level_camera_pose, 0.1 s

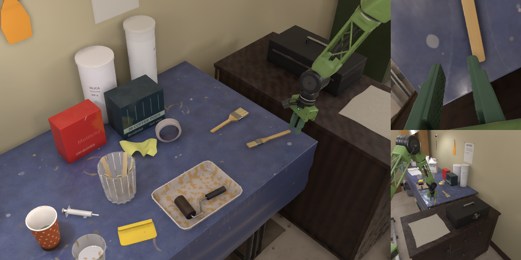R 394 1199 1315, -19 98 -9, -44 0 90, 29. Base. Camera 1974, 0 67 74, 100 0 0
R599800579481598491456500590029 B500500500

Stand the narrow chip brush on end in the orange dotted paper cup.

R592802582
